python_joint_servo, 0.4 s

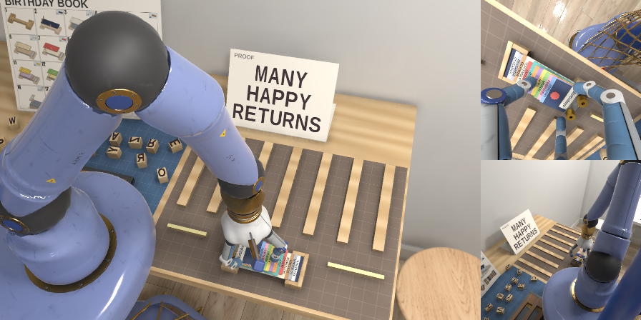R joints 67 33 25 137 -45 18 -112, 281 -216 53, 0 1 -100, -34 94 1, 76, tips 0 -51 146, 27 15 146, -48 28 147. Torso joints 579. Base. Camera -47 -514 896, 46 42 -78, 60 -80 -7
arm.servo_j([1.168, 0.575, 0.428, 2.385, -0.785, 0.319, -1.958])
arm.gripper.move(0.076)
arm.move_thumb(0.000, -0.051, 0.146)
arm.move_index(0.027, 0.015, 0.146)
arm.move_middle(-0.048, 0.028, 0.147)
torso.move(0.579)
base.move(0.000, 0.000, 0.000)

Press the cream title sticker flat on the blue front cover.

arm.servo_j([1.168, 0.576, 0.433, 2.380, -0.780, 0.324, -1.959])
arm.gripper.move(0.073)
arm.move_index(0.022, 0.014, 0.146)
